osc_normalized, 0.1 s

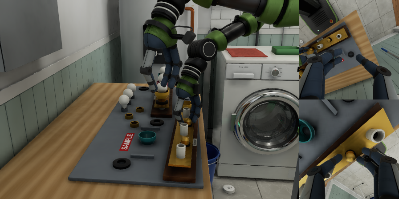R 371 39 74, 0 -1 -100, -62 -79 1, 40, tips 0 -25 145, 12 39 148, -12 25 146. L 436 287 271, 0 0 -100, 57 82 0, 33, tips 0 25 145, 12 -25 147, -12 -25 147. Base. Camera 373 971 470, 12 -94 -33, -99 -13 -1

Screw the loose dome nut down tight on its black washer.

[0.002, 0.001, 0.005, 0.003, 0.003, 0.200, 0.46, 0.000, 0.000, 0.000, 0.000, -0.021, -0.007, 0.000, 0.000, 0.000, 0.000, 0.000, 0.000, 0.000, 0.000, 0.000, 0.48, 0.000, 0.000, 0.000, 0.000, 0.000, 0.000, 0.000, 0.000, 0.000, 0.000, 0.000, 0.000]
